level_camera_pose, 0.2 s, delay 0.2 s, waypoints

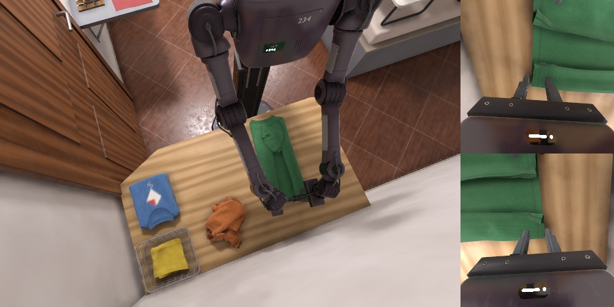R 207 1123 76, 14 99 3, 22 0 -98, 33. L 348 1123 109, -13 99 -3, -22 0 98, 33. Base. Camera 1159, 1 96 26, 100 -1 0
R552781269514599503522500402033 L587781277487599497478500598033 B500500500

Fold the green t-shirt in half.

R552784270513599503521500402033 L587784279487599497479500598033
